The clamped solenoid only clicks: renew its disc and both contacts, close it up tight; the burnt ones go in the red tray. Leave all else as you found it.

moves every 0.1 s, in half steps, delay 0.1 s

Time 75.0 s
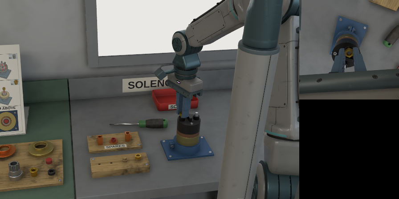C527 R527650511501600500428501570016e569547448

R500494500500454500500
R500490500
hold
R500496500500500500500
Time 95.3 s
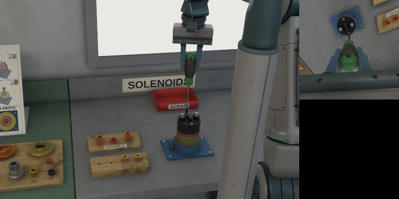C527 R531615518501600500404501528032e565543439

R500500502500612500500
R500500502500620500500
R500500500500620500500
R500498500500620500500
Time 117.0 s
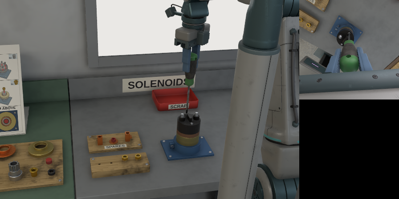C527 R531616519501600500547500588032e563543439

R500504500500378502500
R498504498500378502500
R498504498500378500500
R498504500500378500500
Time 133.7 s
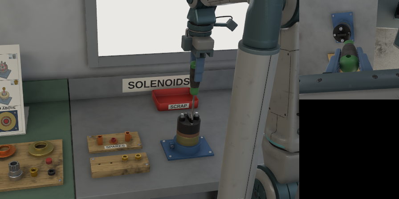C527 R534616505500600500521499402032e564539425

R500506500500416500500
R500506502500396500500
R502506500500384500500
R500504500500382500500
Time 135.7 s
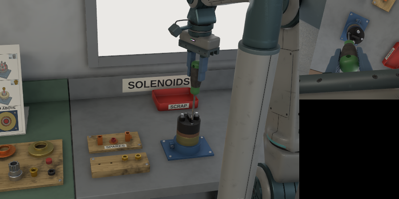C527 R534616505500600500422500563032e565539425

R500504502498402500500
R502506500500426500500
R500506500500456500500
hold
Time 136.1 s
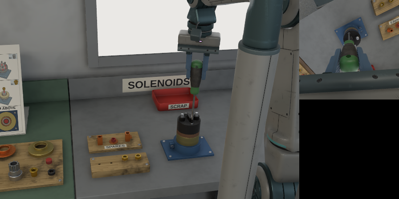C527 R534616505500600500400500505032e566539425

hold
hold
hold
R502496500
R502490500500506500500
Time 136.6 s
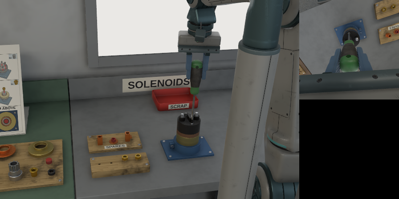C527 R534616505500600500400500503032e566539425

R502488500500536500500
R500494500500570500500
R500498500500600502500
R500500500500612500500
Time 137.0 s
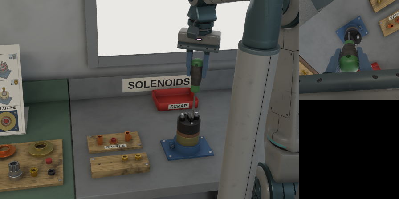C527 R534615505500600500415500552032e566539425

R500498500500618500500
R500500500500620500500
R500500500500620500500
R500500500500620500500
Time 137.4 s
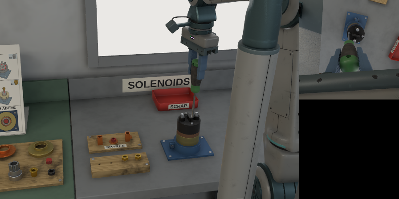C527 R534615505500600500470500595032e565539424

R500500500500620500500
R500500500500620500500
R500498500500620502500
R500498500500620502500
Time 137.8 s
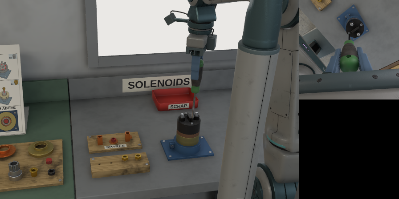C527 R534615505500600500550500587032e565539424

R500500500500620500500
R500500500498620500500
R500500500500620500500
R500500500500620500500
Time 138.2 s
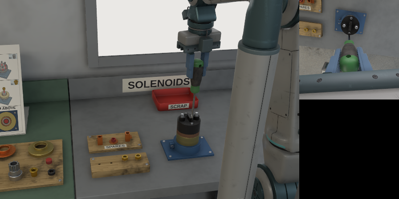C527 R534615505500600500598500522032e565539425

R502498500500620500500
R500498500500622502500
R500500500500622502500
R500500500500620500500
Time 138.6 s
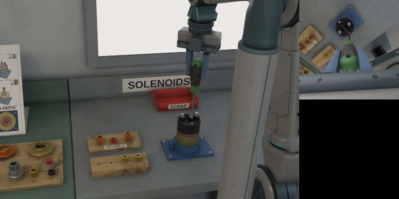C527 R534615505500600500582500442032e565539424

R500500500500620500500
R500500500500618500500
R500498500500610500500
R502500500500596500500
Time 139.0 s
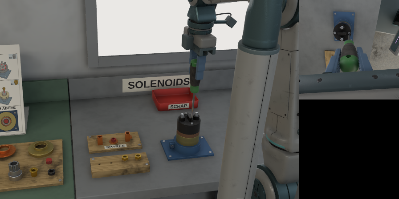C527 R534615505500600500507500400032e564539424

R500504500500560500500
R500506500
R500508500
R500510500500494500500
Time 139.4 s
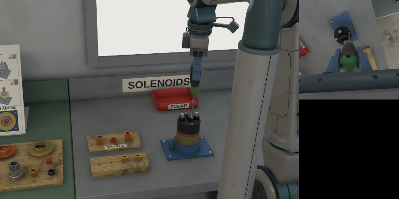C527 R534616505500600500489500401032e564539425

R500508500500464500500
R500506500500430500500
R500504500500400500500
R500504500500386500500
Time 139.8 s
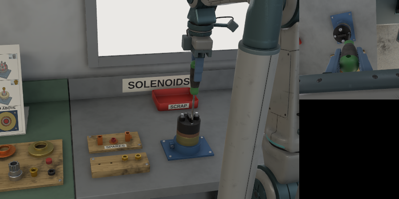C527 R534616505500600500529500404032e564539425

R500504500500380500500
R500506500500378500500
R500504500500378500500
R500504500500378500500
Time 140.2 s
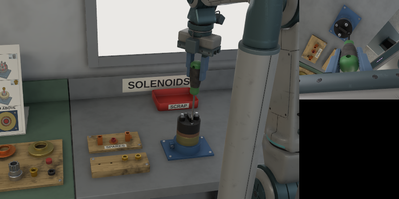C527 R534616505500600500590500456032e564539425

R500504500500378500500
R500506500500376500500
R500504500500376500500
R500504500500378500500
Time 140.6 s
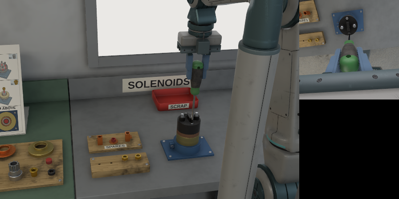C527 R534616505500600500593500537032e565539425

R500504500500378500500
R500506500500378500500
R500506500500378500500
R500504500500378500500
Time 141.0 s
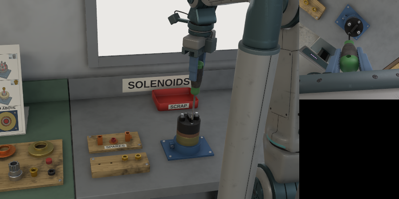C527 R534616505500600500526500597032e565539425

R500506500500378500500
R500506500500378500500
R500506500500378500500
R500504500500378500500
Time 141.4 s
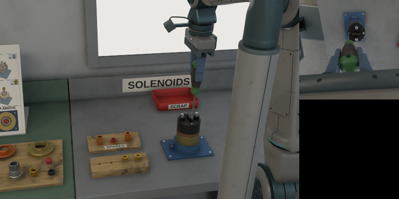C527 R534616505500600500446500584032e565539425

R500506500500378500500
R500506500500378500500
R500506500500388500500
R500504500500402500500
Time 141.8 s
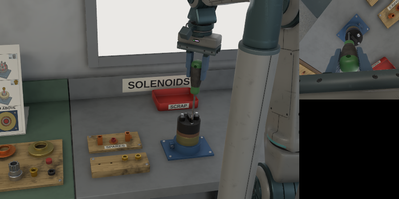C527 R534616505500600500404500530032e566539425

R500506500500438500500
hold
hold
hold
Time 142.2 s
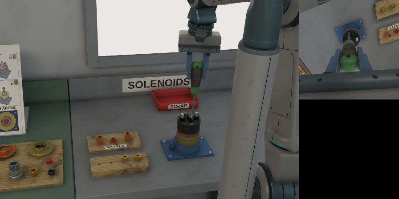C527 R534616505500600500400500503032e566539425

R500496500
R500490500500504500500
R500488500500534500500
R500494500500570500500
R500498500500600500500
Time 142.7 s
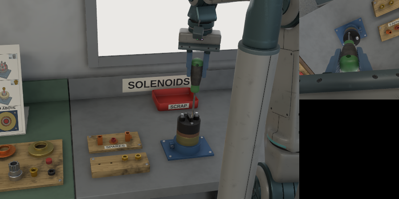C527 R534615505500600500403500526032e566539425

R500500500500614500500
R500500498500618500500
R500500500500620500500
R500500500500620500500
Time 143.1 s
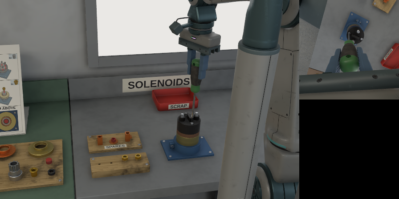C527 R534615505500600500460500592032e565539425

R500498500500620500500
R500498500500620500500
R500498500500620500500
R500500500500620502500
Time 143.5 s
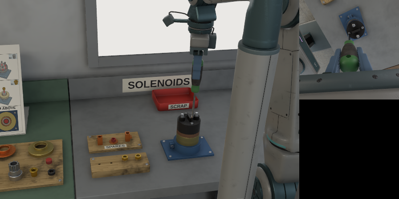C527 R534615505501600500531500595032e565539425

R500500500500620502500
R500500500500620500500
R500500500498620500500
R500500500498620500500
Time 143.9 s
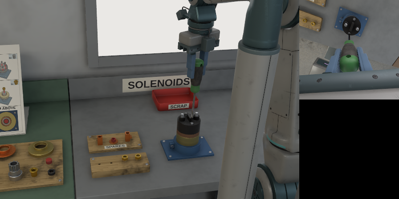C527 R534615505500600500595500532032e565539425

R502500500500620500500
R500500500500620500500
R500500500500622500500
R500498500500620500500
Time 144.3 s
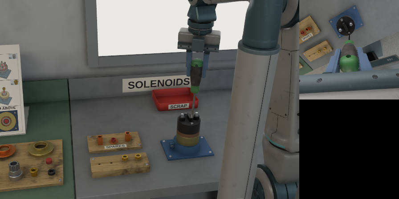C527 R534615505500600499587499451032e565539425

R502498500500620500500
R502498500500620500500
R500500500500620500500
R498500500500610500500
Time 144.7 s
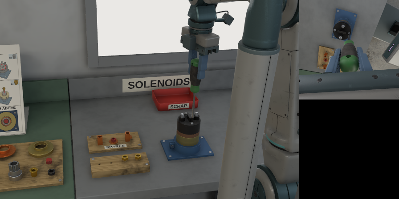C527 R534615505500600499524499403032e564539425

R500500500502594500500
R500502500502560500500
R500506500
R500510500
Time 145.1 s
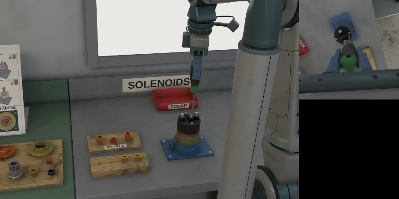C527 R534615505501600500488500401032e564539424

R500512500500494500500
R502508500500464500500
R500504500500428500500
R500504500500400500500
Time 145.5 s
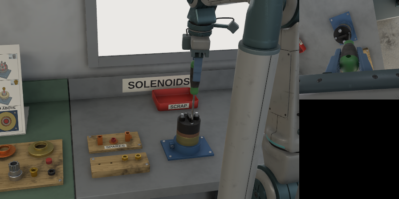C527 R534616505500600500520500402032e564539425

R500504500500386500500
R500504500500380500500
R500504500500378500500
R500504500500378500500
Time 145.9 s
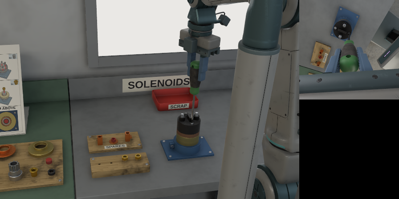C527 R534616505500600500585500447032e564539425

R500504500500378500500
R500504500500378500500
R500504500500378500500
R500504500500378500500
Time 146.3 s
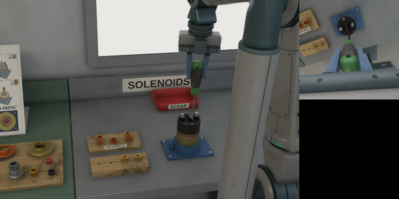C527 R534616505500600500599500517032e565539425

R500504500500378500500
R500504500500378500500
R498504500500378500500
R500504500500378500500
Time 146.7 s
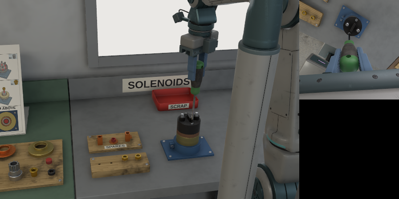C527 R534616505500600500555500584032e565539425

R500504500500376500500
R500504500500376500500
R500504500500378500500
R500504500500378500500
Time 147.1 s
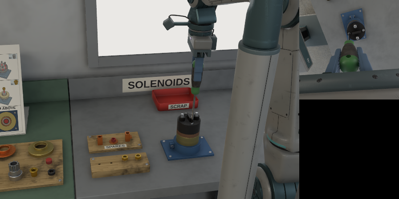C527 R534616505500600500465500594032e565539425

R500504500500378500500
R500504500500378500500
R500504500500380500500
R500504500500388500500
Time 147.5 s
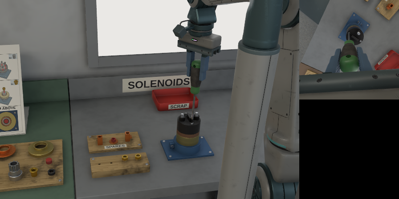C527 R534616505500600500412500547032e566539425

R500504500500402500500
R500504500500438500500
hold
hold
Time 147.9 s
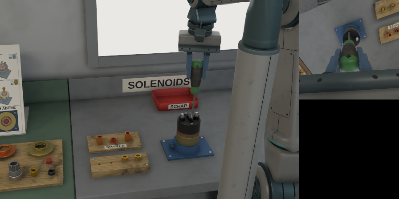C527 R534616505500600500400500503032e566539425

hold
R500496500
R500490500500504500500
R500488500500534500500
R500494500500570500500
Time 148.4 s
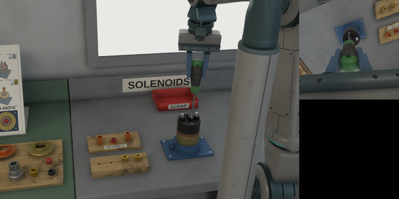C527 R534615505500600500402500518032e566539425

R500498500500600500500
R500500500500614500500
R500498498500618500500
R500500500500620500500
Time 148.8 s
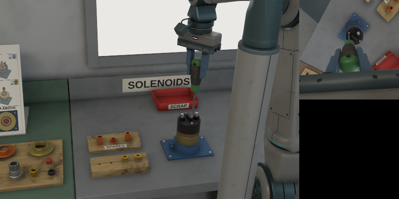C527 R534614505500600500442500581032e565539425

R500500500500620500500
R500500500500620500500
R500498500500620500500
R500498500500620500500
